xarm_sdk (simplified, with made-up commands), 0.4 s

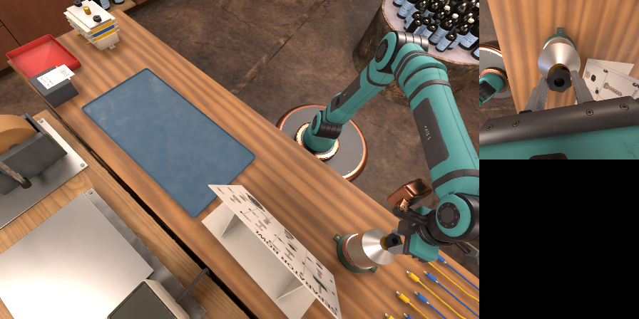R 508 523 224, 0 1 -100, 85 53 0, 41. Base. Camera 961 377 874, -31 -35 -88, -84 53 8
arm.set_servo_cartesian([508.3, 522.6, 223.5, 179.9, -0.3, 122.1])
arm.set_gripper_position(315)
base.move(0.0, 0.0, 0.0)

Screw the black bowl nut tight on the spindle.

arm.set_servo_cartesian([510.3, 522.5, 222.4, 179.9, -0.2, 85.4])
arm.set_gripper_position(431)
base.move(0.2, 0.0, 0.0)
